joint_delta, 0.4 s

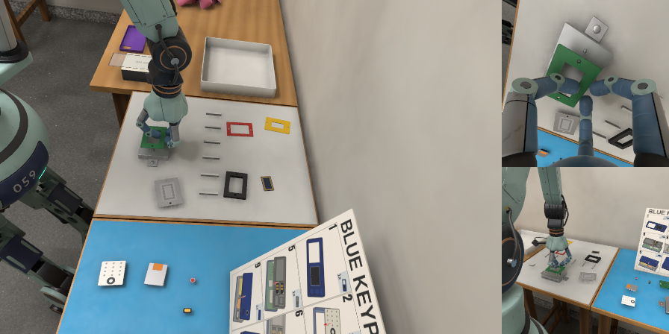R joints -30 26 126 -9 26 20, 294 191 40, -7 -3 -100, 95 32 -8, 15, tips 0 -17 133, 12 8 132, -12 8 131. Torso joints 263. Base. Camera 563 -304 638, -6 63 -77, 95 27 15

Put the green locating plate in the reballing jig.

R491523501486467532496t500503498i499498499m500498499
